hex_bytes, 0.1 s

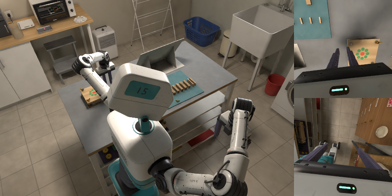R 330 892 562, 0 100 0, 50 0 -86, 128. L -332 1133 1270, 0 100 1, -80 0 -59, 30. Base. Camera 2132, -3 72 70, 100 4 0

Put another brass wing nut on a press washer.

8008008008008008000008D46E581E801800896C32800800800
